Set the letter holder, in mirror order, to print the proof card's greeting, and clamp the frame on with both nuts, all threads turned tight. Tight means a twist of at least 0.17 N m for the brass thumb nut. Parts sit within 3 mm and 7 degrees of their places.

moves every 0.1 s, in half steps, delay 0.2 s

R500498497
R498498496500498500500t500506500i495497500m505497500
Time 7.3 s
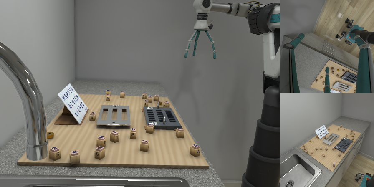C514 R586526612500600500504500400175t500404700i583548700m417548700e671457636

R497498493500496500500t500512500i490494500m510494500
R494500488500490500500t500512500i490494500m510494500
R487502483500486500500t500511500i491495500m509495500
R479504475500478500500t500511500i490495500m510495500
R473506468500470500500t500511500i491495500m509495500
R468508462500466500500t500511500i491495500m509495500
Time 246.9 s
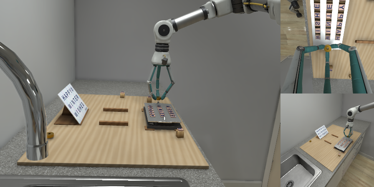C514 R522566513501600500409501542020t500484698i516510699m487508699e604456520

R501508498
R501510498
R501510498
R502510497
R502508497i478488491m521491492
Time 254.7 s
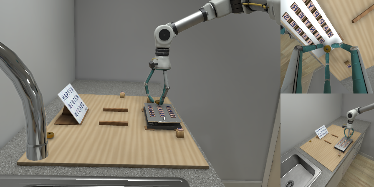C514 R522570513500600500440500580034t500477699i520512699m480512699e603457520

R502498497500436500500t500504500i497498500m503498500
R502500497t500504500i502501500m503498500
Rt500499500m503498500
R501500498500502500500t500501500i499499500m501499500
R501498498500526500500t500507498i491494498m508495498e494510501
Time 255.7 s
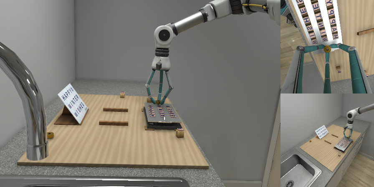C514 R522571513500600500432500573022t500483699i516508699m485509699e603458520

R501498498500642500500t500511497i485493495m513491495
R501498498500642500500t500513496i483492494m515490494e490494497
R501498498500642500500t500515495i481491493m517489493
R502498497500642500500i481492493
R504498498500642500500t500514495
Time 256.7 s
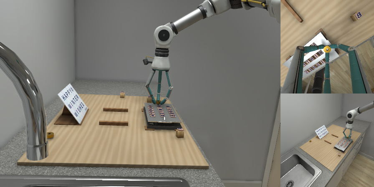C514 R522571513500600500597500522021t500483699i515508699m485509699e600451518

R502498497500642500500e486492495
R502498497500642500500
R502496497500642500500
R502496497500642500500
R502498497500640500500i481493493m517488493
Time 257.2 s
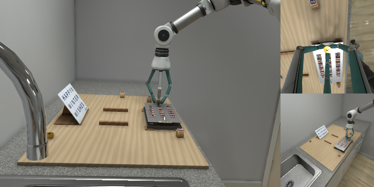C514 R522571513500600500570500429021t500483699i514508699m485509699e597447516

R502498497500640500500e483490493
R502496497500642500500
R502498497500642500500
R501498498500642500500
R501498498502642501500e477486488
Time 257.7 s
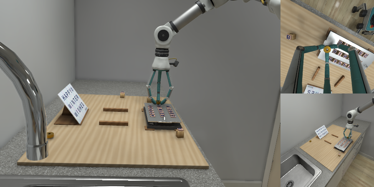C514 R522571513500600500477500403021t500483699i514509699m484508699e594442514

R500496497502642501500
R501498498500638500500t500513496m519490492
R501498498499622502500
R501498498499602502500
R501496498500566500500
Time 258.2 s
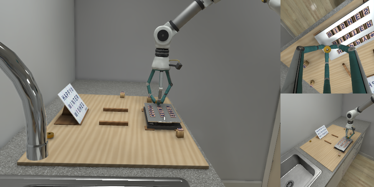C514 R522571513500600500406500465021t500483698i513510699m484507699e589437510

R501496498500534500500t500508498i488493496m514495496
Ri489492496m514496496
hold
hold
Rt500507498i491494496m511497496
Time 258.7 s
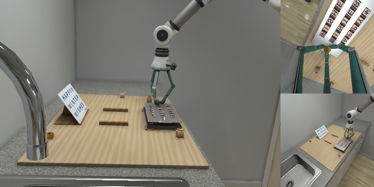C514 R522571513500600500400500493022t500483699i514510699m484508699e588435508

Rt500502499i497498499m503499499
Rt500499500i500501500m499500500
Rt500499500i501501500m499500500
Rt500498500i501501500m498501500
Rt500498500i502501500m498501500
Rt500497500i502502500m498501500
Ri503502500m498502500
Ri503501500
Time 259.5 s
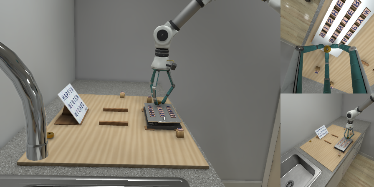C514 R522571513500600500400500493029t500479699i517511699m481509699e588435508

Rt500499500i502500500
R502498497500496500500m499501500
R502498497500474500500
R502496497500444500500e511526515
R501496498500410500500
R503496500500384500500
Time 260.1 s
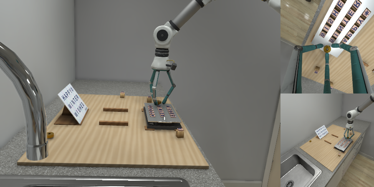C514 R522571513500600500401500490034t500477699i520512699m479511699e588435509

R503496500502368501500
R504496498502362501500e519538521
R502496497502360501500
R502498497501360498500
R501498498501358498500
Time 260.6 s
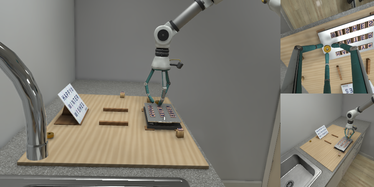C514 R522571513499600500445500416034t500477699i520512699m479511699e593441513

R501498498501358498500e511536515
R501498498500358500500
R503498500500360500500
R503496500500360500500
R501498498502360501500
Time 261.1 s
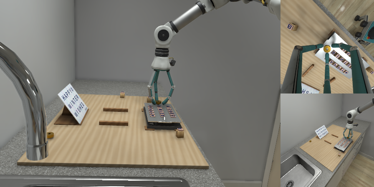C514 R522571513500600500542500409034t500477699i520512699m479512699e597446516

R501496496502358501500e509530511
R502498497500358500500
R502498497500358500500
R501498498500358500500
R501498498500358500500
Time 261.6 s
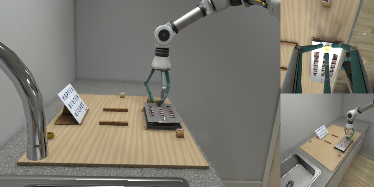C514 R522571513500600500599500487034t500477699i520512699m479512699e599450517

R501496498500360500500e507526507
R502496497500360500500
R502496497500360500500
R502498497502358501500
R502498497502358501500e499522504
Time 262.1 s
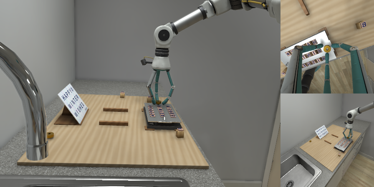C514 R522571513500600500564500577034t500477699i520512699m479512699e601454519

R501498498500358500500
R501496498500358500500
R501498498500358500500e499522504
R502498497500362500500t500502500i498498500m502499500
R502498497500378500500t500507500i496497500m507497500
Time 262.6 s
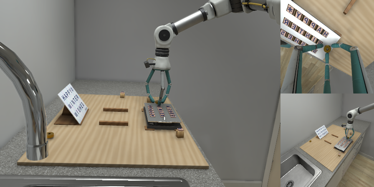C514 R522571513500600500478500598034t500477699i520512699m479512699e602456519

R501496498500398500500t500504500m504498500
R501498498500434500500t500504500i496498500m504498500
Rt500499500i496498500m500501500
R501500498t500501500i498499500m503500500
R501500498502502501500t500506498i493495497m509496497
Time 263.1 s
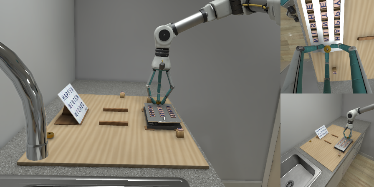C514 R522571513500600500414500551025t500482699i516510699m483509699e603458520

R501500498502526501500t500508497i490494496m512494496e494510501
R502498497500556500500t500509497i488493495m512494495
R502498497500590500500i487493495m512494496
R501498498500616500500t500509498
R501498498500632500500e485496497
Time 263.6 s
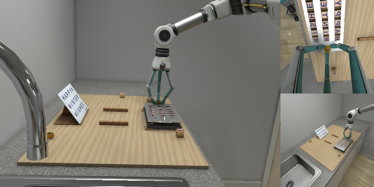C514 R522571513499600500421500562022t500483698i515508699m485508699e603458520

R501498498500640500500t500509497i486493495m513493496
R501498498500642500500t500511497i484492494m515492495
R501498498500642500500t500513496i482491493m517491494e490494497
R501498498500642500500i481490493
R501498498500642500500
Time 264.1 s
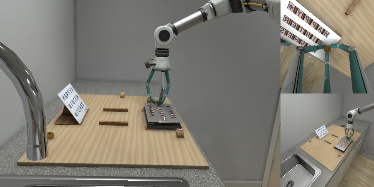C514 R522571513500600500494500600021t500483699i515508699m485508699e602456519

R501498498500640500500
R501498498500640500500e488492496
R501498498500642500500
R503498500500642500500
R504498498500642500500
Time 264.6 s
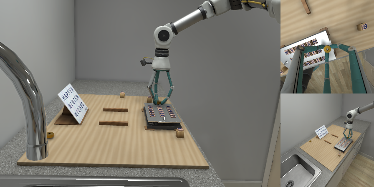C514 R522571513500600500587500550021t500483698i515508699m485507699e600452518

R504498498500642500500e486492495
R502498497500642500500m518492494
R502498497500642500500
R504498498500642500500
R502498497500642500500e483490493
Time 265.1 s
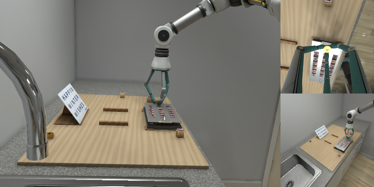C514 R522571513500600500588500453021t500483699i515508699m485507699e598448517

R504498498500640500500
R502498497500640500500
R504498498500642500500e481488491
R502498497500642500500i482491493m519493493
R502498497500642500500
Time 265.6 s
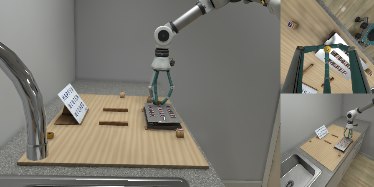C514 R522571513500600500517500402021t500483699i515508699m485507699e595445515

R502498497500642500500
R502498497500642500500e477486488
R502498497500638500500
R502498497499622502500
R502498497499602502500
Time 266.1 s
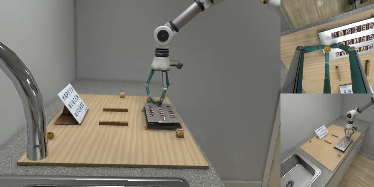C514 R522571513500600500419500441021t500484698i515509699m485508699e591439511

R502498497500566500500t500510496i484492494m516494494
R502498497500534500500t500512496i483491493m518493493
Ri482490493m519492493
hold
Ri481490493
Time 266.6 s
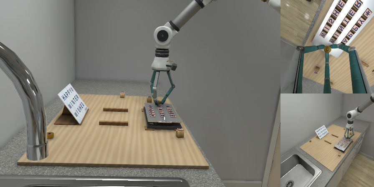C514 R522571513500600500400500493021t500484698i515509699m485508699e588436509

hold
Rt500506498i490495497m510496497
Rt500501500i500500501m501500500
Rt500499500i501500500m499500500
Rt500498500i501501500m499501500
Rt500498500i502501500m499501500
Rt500498500i502501500m498501500
Rt500498500m498501500
Rt500499500m499501500
Rt500499500i502501500m499501500
Rt500498501m499501500
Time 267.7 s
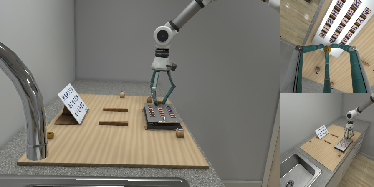C514 R522571513500600500400500494030t500479698i518511699m481510699e588436509

hold
Ri501500500
R501496498500486500500
R501496498500460500500
R501496498500426500500e514530518
R501496498500396500500t500499500
R501496498502374501500
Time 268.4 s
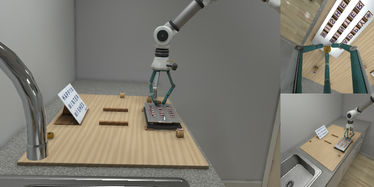C514 R522571513500600500403500475033t500477699i520512700m480511699e589437510

R502496497502364501500
R502498497502360501500e518538520
R502498497501358498500
R501498498501358498500
R503498500501358498500
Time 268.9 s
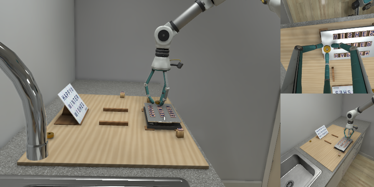C514 R522571513499600500463500407034t500476699i520512699m480511699e594442514

R501498498500358500500e512534514
R501496498500358500500
R501496498500358500500
R501496498502360501500
R502498497500360500500e507528510
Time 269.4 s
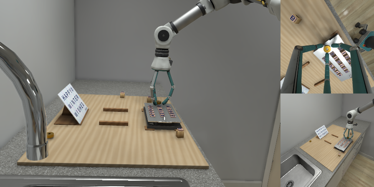C514 R522571513500600500551500414034t500476699i520512699m480511699e596446516

R502498497500358500500
R502498497500358500500
R501498498500358500500
R501498498502358501500e503526507
R501498498502358501500
